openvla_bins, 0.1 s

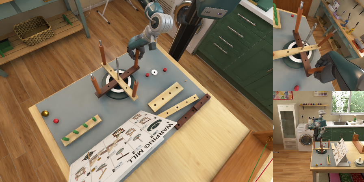R 1 -180 703, 5 45 89, -98 -14 13, 13, tips 15 32 125, 21 59 125, 4 62 125, -13 73 122, -28 75 109. Base. Camera 726, 9 -41 -91

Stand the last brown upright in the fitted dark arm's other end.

128 129 128 130 128 128 0 127 130 128 128 128 128 128 128 128 128 128 128 128 128 128 128 128 128
